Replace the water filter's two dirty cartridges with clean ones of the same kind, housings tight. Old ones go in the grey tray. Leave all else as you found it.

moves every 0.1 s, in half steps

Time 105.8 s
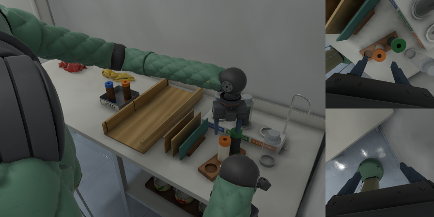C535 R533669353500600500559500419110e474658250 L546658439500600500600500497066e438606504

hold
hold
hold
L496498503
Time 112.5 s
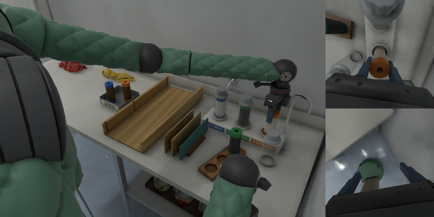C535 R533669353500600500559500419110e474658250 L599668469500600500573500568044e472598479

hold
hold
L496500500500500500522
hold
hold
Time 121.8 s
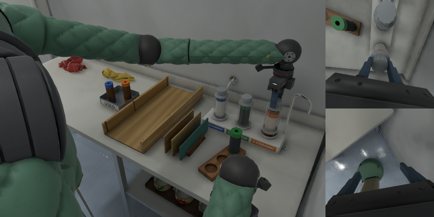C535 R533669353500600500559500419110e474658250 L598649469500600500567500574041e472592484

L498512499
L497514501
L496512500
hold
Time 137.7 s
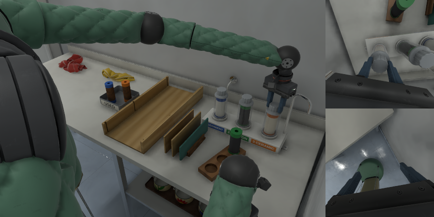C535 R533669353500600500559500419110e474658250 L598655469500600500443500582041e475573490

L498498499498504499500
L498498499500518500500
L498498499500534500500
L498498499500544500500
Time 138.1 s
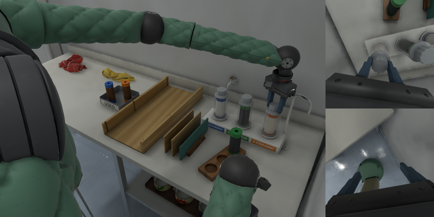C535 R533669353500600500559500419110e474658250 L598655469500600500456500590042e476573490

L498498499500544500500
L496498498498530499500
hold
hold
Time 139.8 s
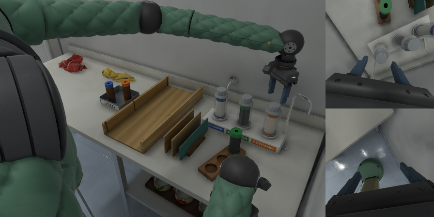C535 R533669353500600500559500419110e474658250 L596638465500600500472500596066e474565495

L461430450e490482515
L458440446e492488511
L466458457e495496504
L479474471e502498496
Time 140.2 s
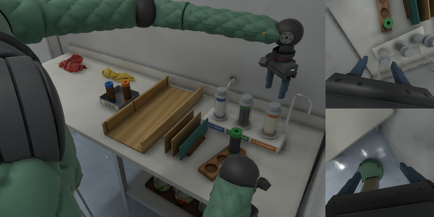C535 R533669352500600500559500419110e474658250 L589627456500600500472500596066e470560500

L490486485
hold
hold
hold
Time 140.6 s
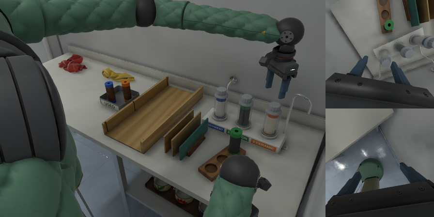C535 R533669353500600500559500419110e474658250 L589626454500600500472500596066e470560500

hold
hold
L496496500
hold
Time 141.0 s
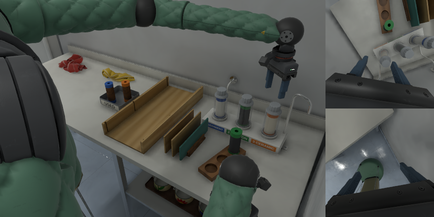C535 R533669353500600500559500419110e474658250 L588626454500600500472500596066e470560500

hold
hold
hold
hold
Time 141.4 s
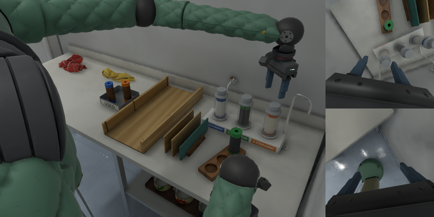C535 R533669353500600500559500419110e474658250 L588626454500600500472500596066e470560500

done
